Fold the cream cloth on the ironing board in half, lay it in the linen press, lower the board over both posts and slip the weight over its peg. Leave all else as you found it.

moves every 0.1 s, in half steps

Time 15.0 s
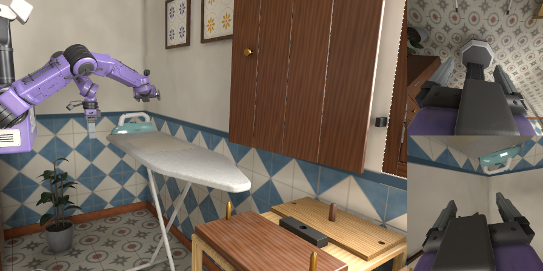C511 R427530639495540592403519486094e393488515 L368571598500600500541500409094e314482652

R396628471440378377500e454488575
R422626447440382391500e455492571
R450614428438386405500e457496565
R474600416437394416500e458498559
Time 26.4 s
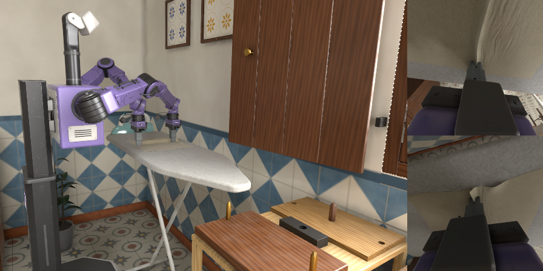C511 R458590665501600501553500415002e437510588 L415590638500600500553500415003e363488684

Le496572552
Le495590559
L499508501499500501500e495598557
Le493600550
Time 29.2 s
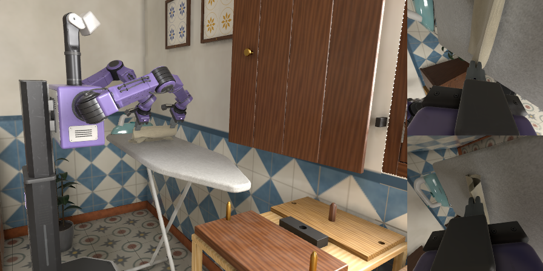C511 R457570667465577554541564435002e459504559 L414570640465576554541565436003e383493667

R549576419513500510500 L549576419514500508500e584560395
R546568422511500508500 L548568421511502506500e572566402
R545558426510500507500 L543560425510502504500e558566411
R539546435509500506500 L539548432507502504500e542556421
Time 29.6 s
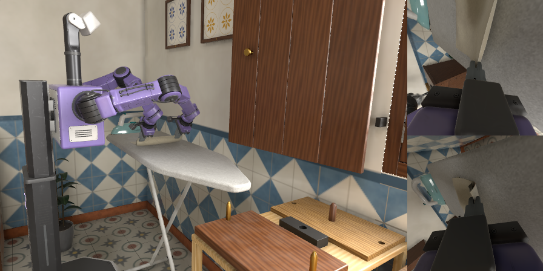C511 R465582655462571559538571440002e466512547 L422581628462570560537571440003e395502651

R534536446507500504500 L534538443506500503500e532548431
R525526457 L527526456
R518516470 L520518469
R511510480 L511510480500500500500
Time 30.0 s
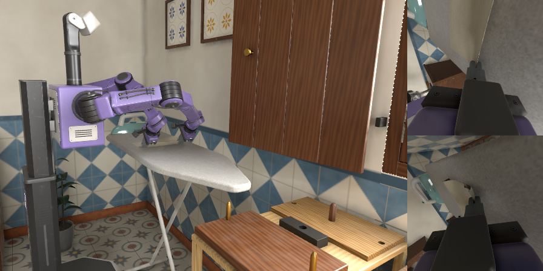C511 R470587647460568561536573442002e468517540 L427586620461568562536573442003e399508641

hold
L501502496
hold
hold
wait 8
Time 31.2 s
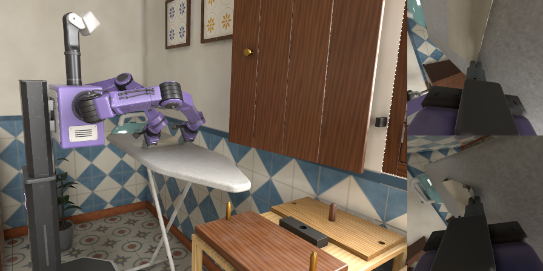C511 R470587646460568561537573442002e468517539 L427587619461568562536573442003e400509640

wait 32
R497490506 L496490504
R494478511499502499500 L493478510497500500500
R487456521496502496500 L486458520494500497500
R480436531493502493500 L479440530491500494500e472450557
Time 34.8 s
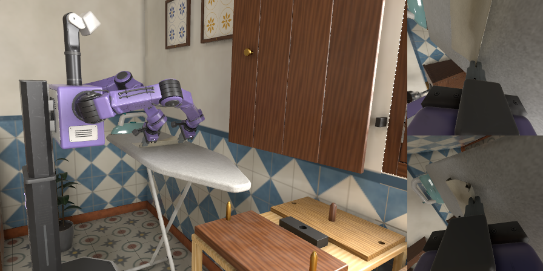C511 R469583647461569561537572441002e468515540 L426583620462570561537572441003e399507642

R472418543489502492500 L473420541487500493500e458436577
R468406552484502490500 L468408550484500490500e444430591
R465398558483502489500 L465398558482500490500e430426597
R465396561482502487500 L462396564482502490500e418432599
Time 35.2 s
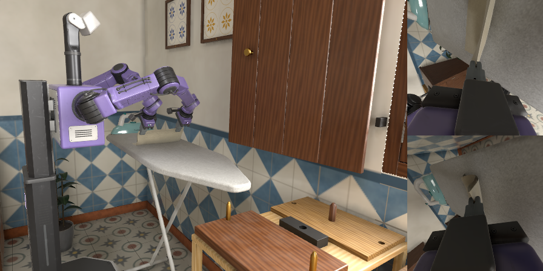C511 R465569655466576555540565435002e463503547 L422569628466577554541564435003e391496655

R475400560483508489500 L466400574483508492500e413444599
R488408558484518490500 L474408586484516493500e410462599
R507420555487530493500 L486420602489528494500e411482601
R523430551489540494500 L496430615490538496500e410504602
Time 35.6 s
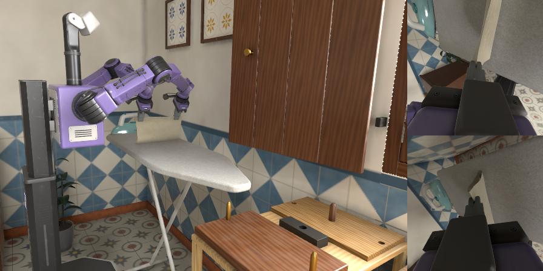C511 R463554665475582551536557426002e454493557 L417555642475583550537556426003e377489671

R531440548490546496500 L505442623492546497500e411520601
R536450544492548497500 L509452627492548497500e409530595
R533464544492550497500 L512466630493550499500e411538587
R531478542492550497500 L513478629493550499500e414550581
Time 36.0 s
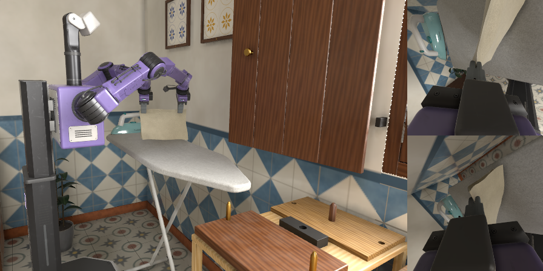C511 R468547672490585551516552416002e447489564 L419547662490586550517551416003e363493687

R527490541492548497500 L518490624492548500500
R524496538493546499500 L518498616492546500500
R519500530494538500500 L515502596494538500500
R514500523494528500500 L510502572497528500500
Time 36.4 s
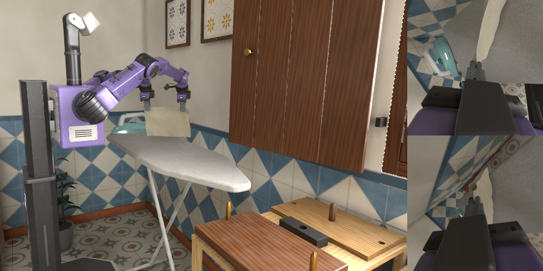C511 R472546678502588548495548413002e440489573 L421546680502588547496547412003e351504698

R507500513497516500500 L506500542
L503498520500508500500
L501498504
R501498499
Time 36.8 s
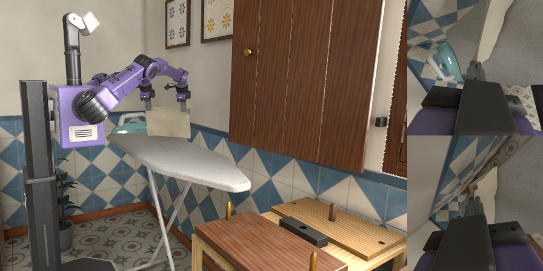C511 R472546679505588547491548412002e438490576 L422546684504588547491547412003e348508700

hold
hold
hold
hold
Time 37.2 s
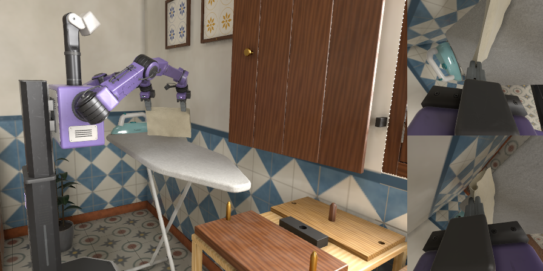C511 R472546679505588547491548412002e438490575 L422546683504588547491547412003e348508700

hold
hold
hold
hold
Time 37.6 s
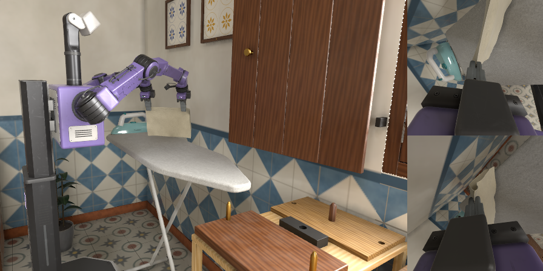C511 R473546679505588547491548412002e438490575 L422546683504588547491547412003e348508700

hold
hold
hold
hold
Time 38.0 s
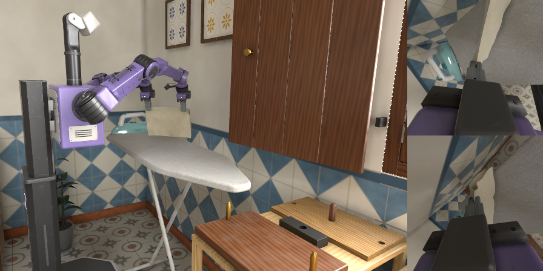C511 R473546679505588547491548412002e438490575 L422546683504588547491547412003e348508700

hold
hold
hold
hold
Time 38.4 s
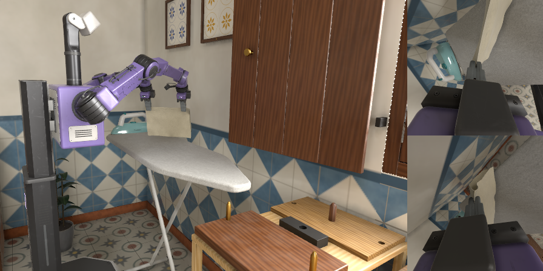C511 R473546679505588547491548412002e438490575 L422546683504588547491547412003e348508700

hold
B493500494
B480500484
R497498497 B463501470
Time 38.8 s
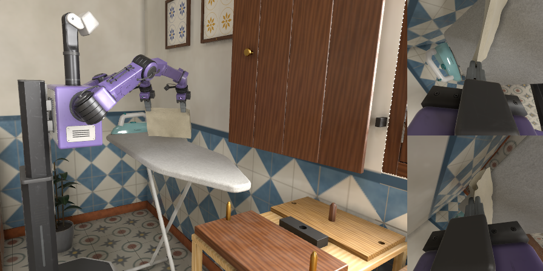C511 R472547675505588547489547412002e436490573 L421547680505588546489547412003e347508699

R493492490 B450502459
R492490488 L492492488 B441503452
B437503451
B439503453
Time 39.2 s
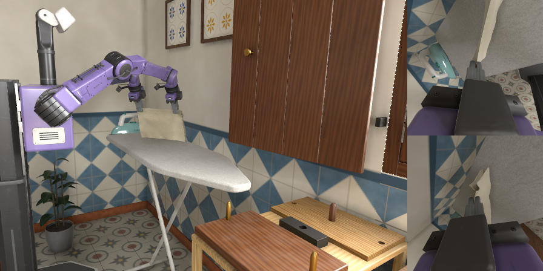C511 R463546644512588546478548415002e416490551 L414546657511588546478547415003e344508687

B446502459
L501502506 B458501468
B473501480
B489500490
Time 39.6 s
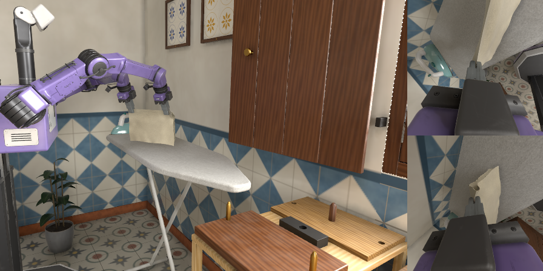C511 R455545627516588545471548417002e398490536 L406546644516588545471548417003e340508678

R506506506 L506506506 B499500493
B502500490
B501500480
R498496496 L498498496 B501500472
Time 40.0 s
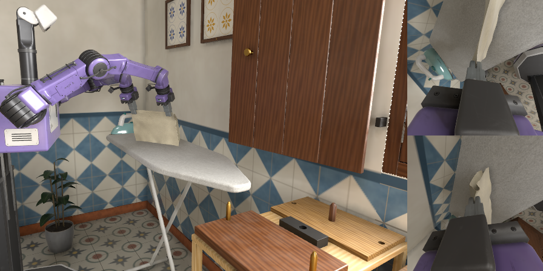C511 R459547623517588544468547418002e398490533 L411547642516588544468547418003e343508678

R497494494 B501500463
B501500457
R505502498 B500500449
L503500499 B501500443
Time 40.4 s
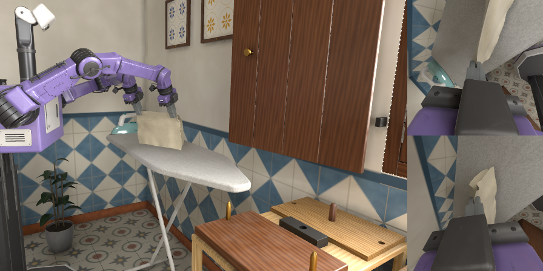C511 R466546604522588542458547422002e395490524 L422547628522588542458547422003e357508673

B501500437
R500498496 B501500431
R499500496500502500500 B501500426
L501500498 B501500421
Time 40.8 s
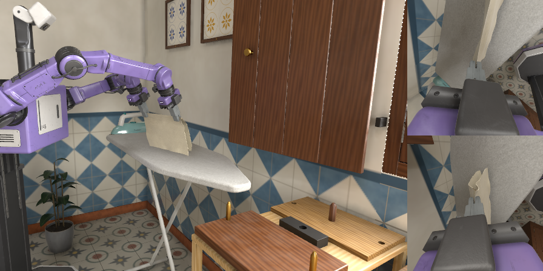C511 R473546573530588537444547432002e389490509 L434546605529588537444547432003e379508662

R500500498 B501500418
B501500414
L498498498500502500500 B502500412
B502500409
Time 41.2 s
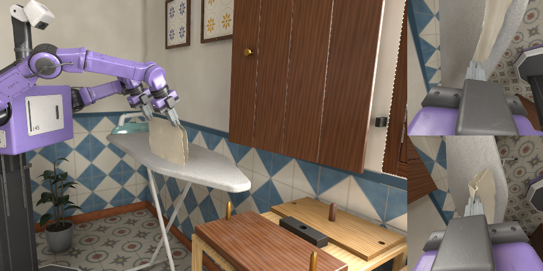C511 R474546534538588528429547447002e377490492 L443546575537588529430547447003e403508644

B502500408
B501500407
R498498498 B501500408
B501500408
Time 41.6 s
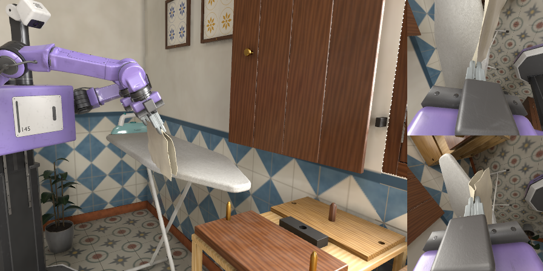C511 R465546494544588518418547467002e360490478 L445546541543588518418547467003e423508618

B502500410
B502500412
B502500416
B501500419
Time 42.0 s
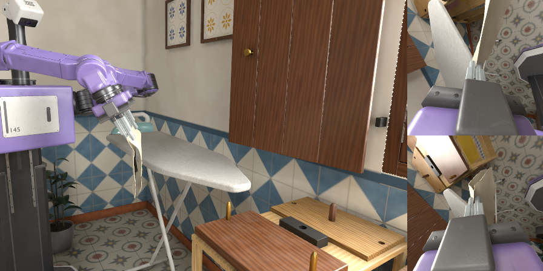C511 R447546459547588507413547487002e340490468 L439546509546588507413547487003e436508589

R499498503 L499500503 B501500424
B501500428
B501500434
B501500440
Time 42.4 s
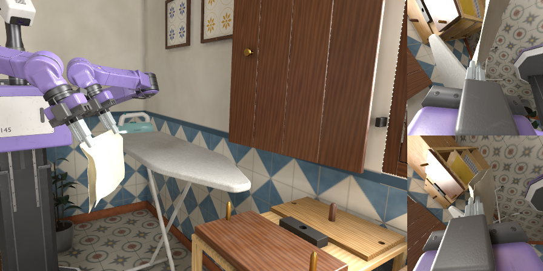C511 R426546435547588498412547504002e323490464 L428546486547588498412547504003e441508563

B501500446
B501500453
R501500501 L500498503 B501500460
B501500468
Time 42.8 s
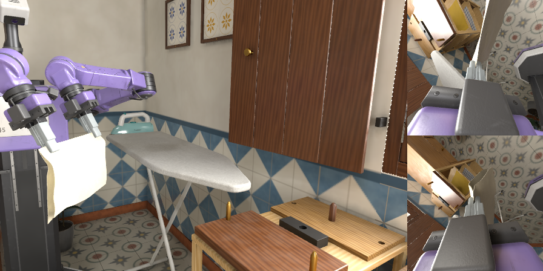C511 R411546421547588492413548515002e311490464 L419546472546588492413547515003e442508546

R503500503 L502500504 B501500476
B500500484
R503500503 L502500504500498500500 B500500492
B502500500
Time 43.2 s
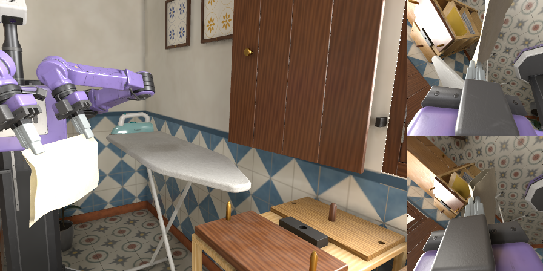C511 R406546418546588490414547519002e307490464 L416546468546588490414547519003e441508539

B509500507
B517501515
R503502497 B526501522
L507504495 B534501528
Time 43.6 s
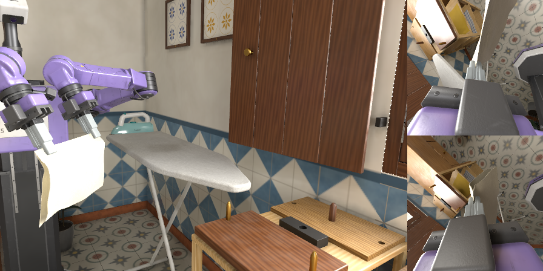C511 R415546416547588492413548515002e313490459 L423546466547588493413547514003e444508539

R504502498 B543501533
R503500500500498500500 B550502540
B556503547
L503502500 B561503551
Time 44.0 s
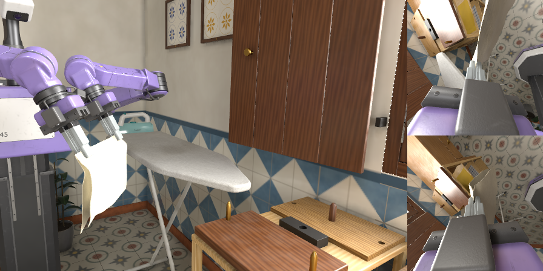C511 R441546411548588498412548504002e333490443 L443546462547588498412547504003e454508537

B567503554
B571504557
B575504562
R503502500 B577505563
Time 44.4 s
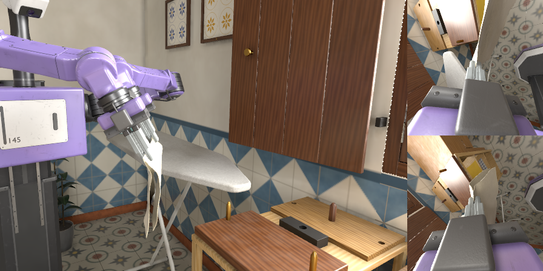C511 R477546409547588506413548490002e364490424 L470546460547588506412547490003e469508536

L502500503 B578505563
B578505565
B577505562
B576505562
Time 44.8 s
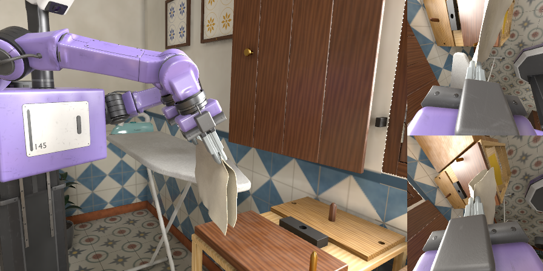C511 R516546415545588514416547474002e403490408 L501546463545588514416547474003e486508538

B573504560
B570504556
B566504553
B560503550
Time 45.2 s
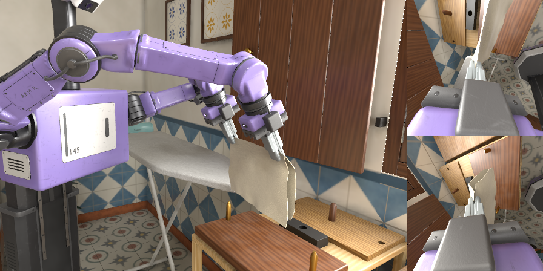C511 R550546425542588521421547461002e440490400 L527546470542588521421547461003e501508542

R498498501 B554503543
B547502537
B540502532
B532501525
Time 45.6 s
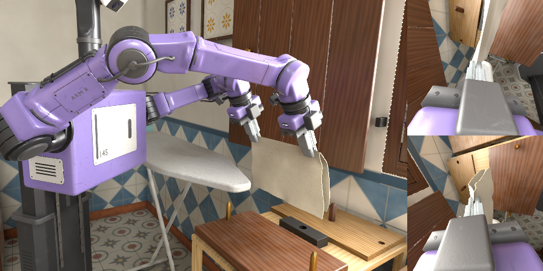C511 R571547435540588525425547453002e466490399 L544546478539588525425547453003e511508546

R496496499 L496498499 B524501518
R496496497 L496498499e504508498 B515501510
hold
hold
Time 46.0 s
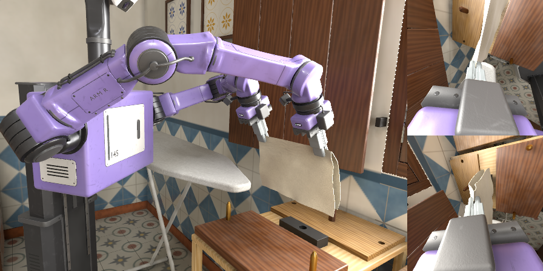C511 R577547436539588526426547451002e475490398 L549547478539588526426547451003e515509547

hold
hold
hold
hold
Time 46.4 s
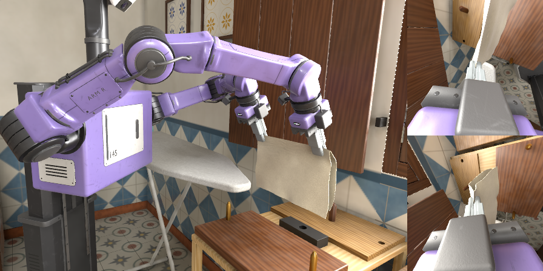C511 R576546437540588526427547451002e474490398 L548546479539588526426547451003e515509547

hold
hold
hold
hold
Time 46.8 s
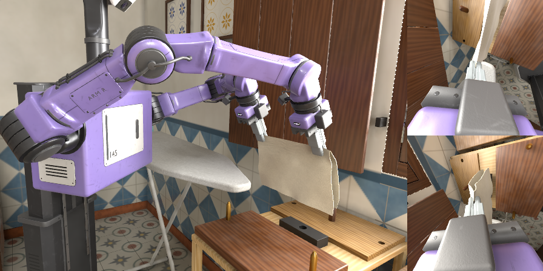C511 R576546437540588526427548451002e475490398 L548546479539588526427547451003e515509547

hold
hold
hold
hold
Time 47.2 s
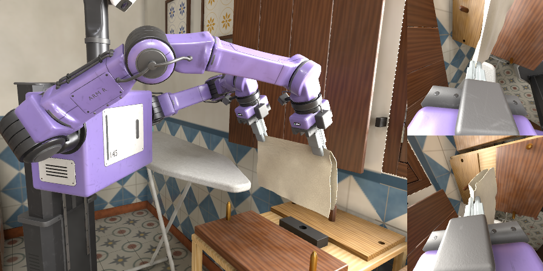C511 R576546437540588526427548451002e475490398 L548546479539588526427547451003e515509547

hold
hold
hold
hold
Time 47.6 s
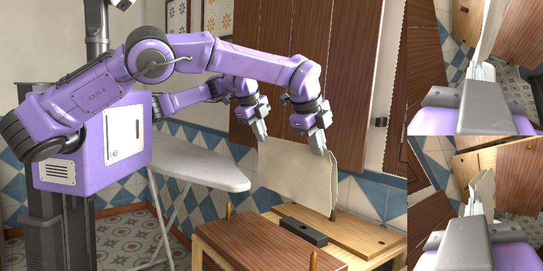C511 R576546437540588526427547451002e474490398 L548546479539588526427547451003e515509547

hold
hold
hold
hold
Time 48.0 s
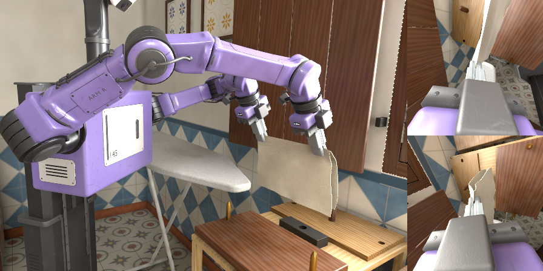C511 R576546437540588526427548451002e474490398 L548546479539588526427547451003e515509547

hold
hold
hold
hold
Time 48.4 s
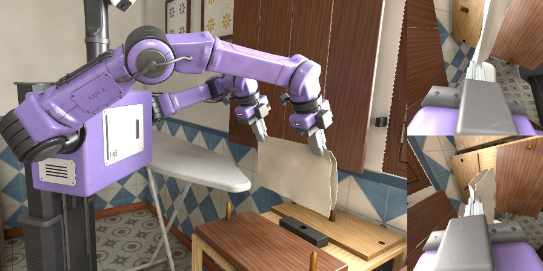C511 R576546437540588526427548451002e474490398 L548546479539588526427547451003e515509547

hold
hold
hold
hold
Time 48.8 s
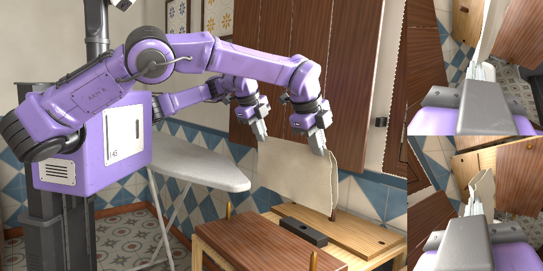C511 R576546437540588526427548451002e474490398 L548546479539588526427547451003e515509547

hold
hold
hold
hold
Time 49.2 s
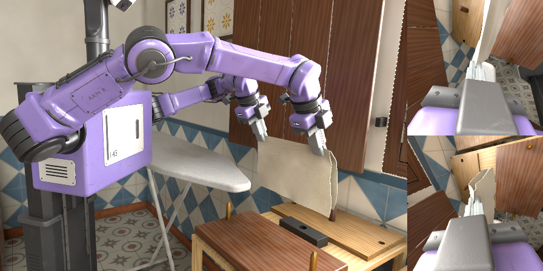C511 R576546437540588526427547451002e474490398 L548546479539588526427547451003e515509547

hold
R502514496 L502514498
R503530492500500498500 L505530493502500498500
R506562485502502498500 L511562487502502498500
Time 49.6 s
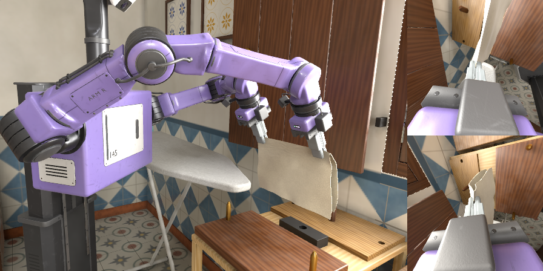C511 R576549436540588526427548451002e475491398 L548549479539588527427548451003e515510547

R510586479502502496500 L514586482504502496500e521554486
R510608477504504496500 L512606479503502494500
R503616476505502493500 L506614479503502492500
R494614479507502489500 L496614480505502489500e518562478
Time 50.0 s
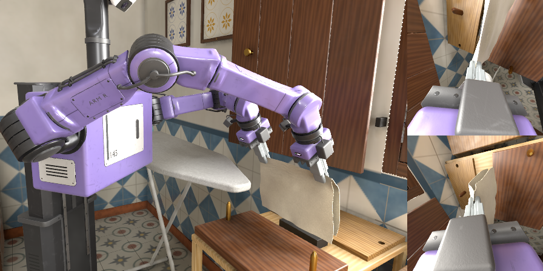C511 R578565433542586528427551453002e477494395 L550565475542586528428551453003e518518544

R482610478507500487500 L482612480507502487500e516554476
R467604475507500487500 L467606475509502487500e517548466
R456600468507500487500 L455600471509500487500e517538454
R444594462509500487500 L444594466509500487500e518532440
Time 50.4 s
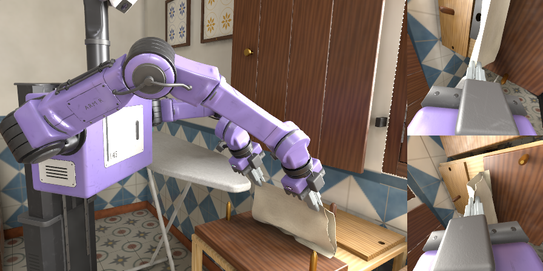C511 R573582429548582531431557456002e477497389 L546582472548582531431558456003e521526539

R435590459508500485500 L436590461508500485500e518526424
R429582455508500485500 L429584457508500485500e517522412
R427576453508500485500 L425576456508500485500
R425570452509500487500 L425570454509500487500
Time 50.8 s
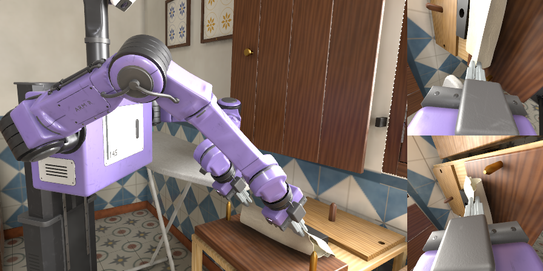C511 R562595422555576535436565458002e475498378 L535595465555576535436565459003e524530526

R427562453509500487500 L425562454509500489500
R429552453507500489500 L429554455507500491500e495508396
R433546457505500491500 L431546459505500491500e490510405
R442536462 L440536464e488512421
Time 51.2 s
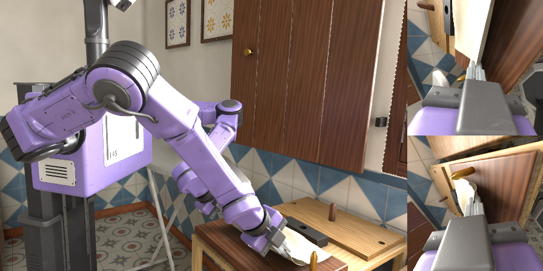C511 R551604415559571538440570461002e471502366 L524604457559571538440570462003e523531509

R450526469 L448526469e487510435
R463516476502502498500 L461516478
R474510483502502500526 L472510485500500500525
L485506492
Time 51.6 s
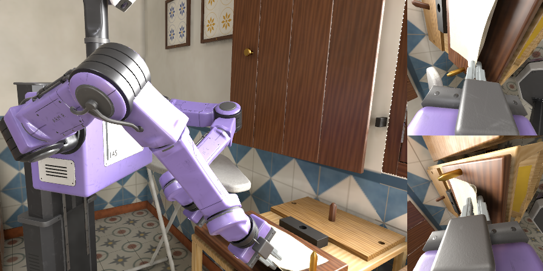C511 R545606411560570538441571462027e467503360 L517607454560571538440571462017e522532500

R494504497
R498502500
hold
hold
R491494495 L491494495
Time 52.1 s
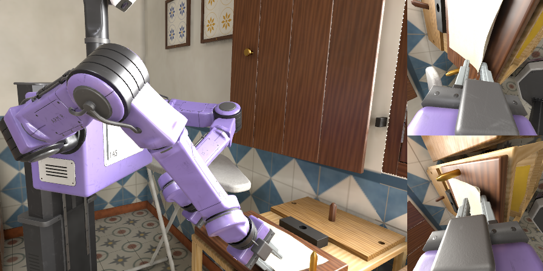C511 R544607410560571538440571462028e467504359 L517607453560571538440571462028e521532499

R483488488 L483486490
R465476476498500500500 L472474481500498500500
R454464465 L467460475496496500500
R447452457496498504500 L484444482490488501500e495456490
